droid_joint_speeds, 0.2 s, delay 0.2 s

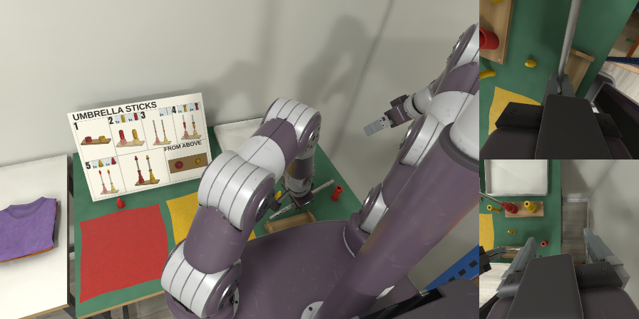R joints 52 14 22 104 49 36 -101, 390 -457 1051, 49 9 -87, 17 -99 0, 94. L joints -54 33 41 84 0 5 -26, 323 -174 855, 17 -23 -96, -97 -18 -13, 11. Torso joints 745. Base. Camera -156 227 1680, 63 -26 -74, -33 -94 5

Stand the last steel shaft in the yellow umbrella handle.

[0.00, 0.00, 0.00, 0.00, 0.00, 0.00, 0.00, 0.00, 0.09, -0.03, 0.11, -0.07, 0.07, -0.66, 0.17, 1.00, 0.000, 0.000, 0.000, 0.00]
